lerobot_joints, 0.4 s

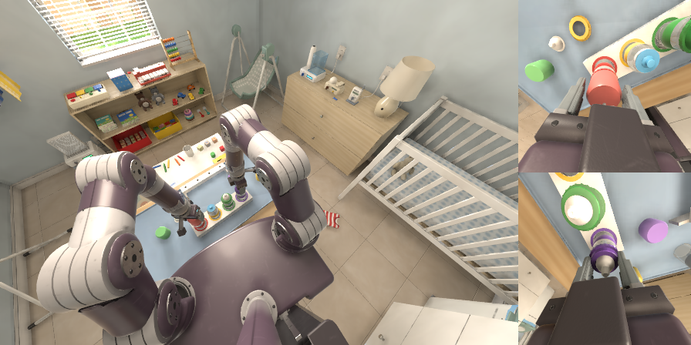R joints -6 35 45 89 0 11 -81, 395 -152 144, 0 0 -100, 100 -5 0, 47. L joints -15 29 47 99 14 3 -30, 357 103 158, 4 -2 -100, -52 -85 0, 68. Torso joints 860. Base. Camera -2 -36 941, 46 -26 -85, -50 -87 0
{"right_j1.pos": -6.3, "right_j2.pos": 35.3, "right_j3.pos": 44.5, "right_j4.pos": 89.3, "right_j5.pos": 0.2, "right_j6.pos": 11.1, "right_j7.pos": -80.8, "right_grip.pos": 50, "left_j1.pos": -15.4, "left_j2.pos": 29.3, "left_j3.pos": 46.6, "left_j4.pos": 98.9, "left_j5.pos": 13.9, "left_j6.pos": 2.8, "left_j7.pos": -29.7, "left_grip.pos": 73, "t1.pos": 859.8, "forward.pos": 0.0, "left.pos": 0.0, "turn_left.pos": 0.0}

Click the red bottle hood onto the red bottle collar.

{"right_j1.pos": -6.4, "right_j2.pos": 36.8, "right_j3.pos": 43.7, "right_j4.pos": 89.1, "right_j5.pos": -0.3, "right_j6.pos": 11.0, "right_j7.pos": -28.2, "right_grip.pos": 39, "left_j1.pos": -14.2, "left_j2.pos": 23.2, "left_j3.pos": 36.3, "left_j4.pos": 109.0, "left_j5.pos": 4.7, "left_j6.pos": 9.0, "left_j7.pos": -21.7, "left_grip.pos": 72, "t1.pos": 859.3, "forward.pos": -0.1, "left.pos": 0.1, "turn_left.pos": 0.0}
